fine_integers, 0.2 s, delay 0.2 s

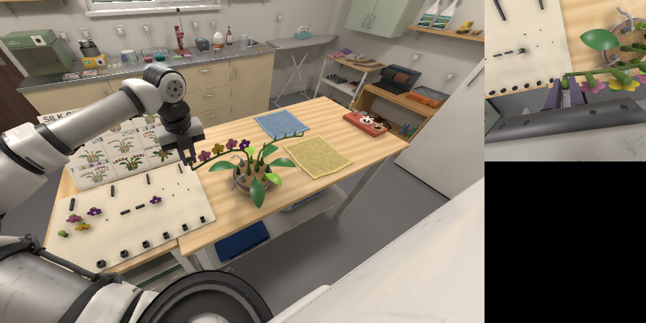R 648 -62 229, 1 -1 -100, 1 -100 1, 16. Base. Camera 242 -36 605, 62 -31 -72, -45 -89 0
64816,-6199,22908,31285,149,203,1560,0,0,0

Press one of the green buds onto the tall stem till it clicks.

64827,-6189,21978,31285,145,196,0,-5,21,1
